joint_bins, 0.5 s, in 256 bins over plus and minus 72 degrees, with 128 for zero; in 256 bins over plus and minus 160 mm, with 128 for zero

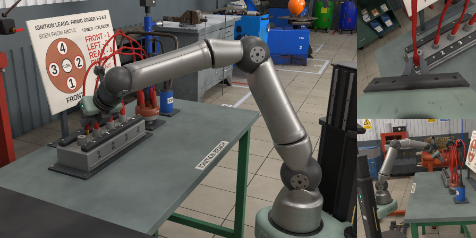R joints 46 21 33 87 -59 58 88, 569 -341 981, 23 -69 -69, -97 -21 -12, 15. Torso joints 292. Base. Camera 832 754 1397, -43 -83 -35, -89 46 0

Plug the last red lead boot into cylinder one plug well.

124 129 117 140 92 112 142 1 128 128 128 128
